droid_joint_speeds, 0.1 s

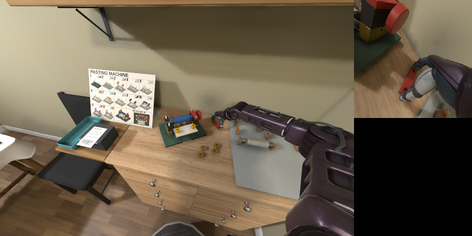R joints 78 61 -94 82 72 -39 22, 581 -329 21, 1 0 -100, 99 13 1, 71, tips 13 -2 105, 20 81 105, 5 81 105, -8 34 48, -18 34 44. Torso joints 698. Base. Camera 133 -17 524, 72 -12 -68, -16 -99 0

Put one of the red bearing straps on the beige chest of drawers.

[-0.03, -0.02, 0.00, -0.02, -0.02, 0.03, 0.01, 0.30, 0.000, -0.120, 0.000, 0.000, 0.070, 0.000, 0.002, 0.065, 0.001, 0.000, 0.000, 0.000, 0.000, 0.000, 0.000, 0.000, 0.000, 0.000, 0.00]
